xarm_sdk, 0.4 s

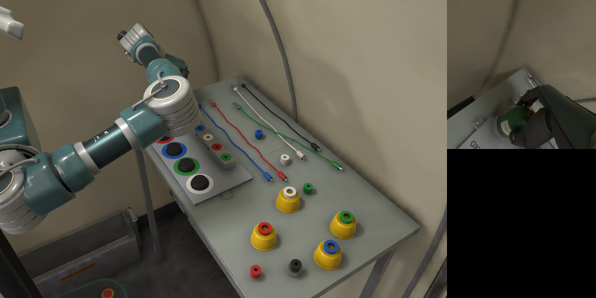R 506 243 116, 0 0 -100, 93 36 0, 46, tips 15 15 125, 24 75 126, 6 78 126, -10 43 56, -22 41 51. Base. Camera 202 -756 794, 32 67 -67, 90 -43 0
arm.set_servo_cartesian([505.6, 243.2, 116.2, 179.9, 0.2, 110.8])
arm.set_gripper_position(411)
arm.move_thumb(14.6, 15.1, 124.6)
arm.move_index(23.6, 75.4, 126.2)
arm.move_middle(5.6, 77.6, 125.7)
arm.move_ring(-10.1, 43.3, 55.7)
arm.move_little(-21.8, 41.4, 50.7)
base.move(0.0, 0.0, 0.0)

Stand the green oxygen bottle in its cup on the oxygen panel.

arm.set_servo_cartesian([506.1, 237.5, 147.8, 180.1, 0.2, 110.8])
arm.set_gripper_position(520)
arm.move_thumb(14.8, 6.6, 124.5)
arm.move_index(23.6, 84.7, 125.7)
arm.move_middle(5.6, 87.0, 125.6)
arm.move_ring(-10.1, 41.3, 59.7)
arm.move_little(-21.8, 41.4, 52.7)
base.move(-0.1, -0.1, 0.0)
